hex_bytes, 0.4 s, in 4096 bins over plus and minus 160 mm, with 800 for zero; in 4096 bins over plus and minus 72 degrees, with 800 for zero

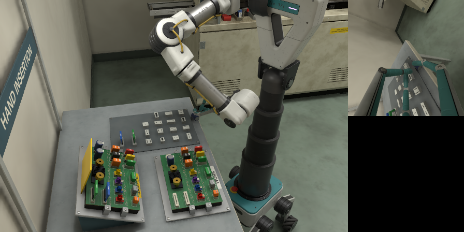R 105 813 1116, -48 55 68, 10 81 -58, 33, tips 0 15 190, 23 14 200, -23 13 200. Base. Camera 892, 0 61 79, 100 1 0

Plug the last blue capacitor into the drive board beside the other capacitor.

84091790A800800800D01800800800800800800800800800800800800
